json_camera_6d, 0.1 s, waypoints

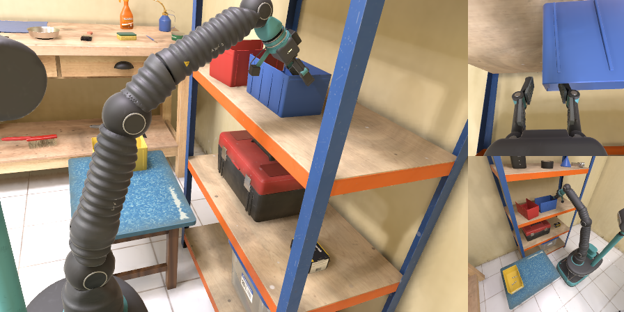R 188 -218 988, 58 53 61, -40 -47 79, 46. Camera 1324, 11 -88 -47
{"arm": {"position": [0.188, -0.218, 0.988], "rotation": [-0.709, 0.702, 0.066, -0.396, -0.474, 0.787], "gripper": 0.046}}

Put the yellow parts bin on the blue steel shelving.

{"arm": {"position": [0.171, -0.236, 0.965], "rotation": [-0.712, 0.700, 0.050, -0.405, -0.469, 0.785], "gripper": 0.046}}
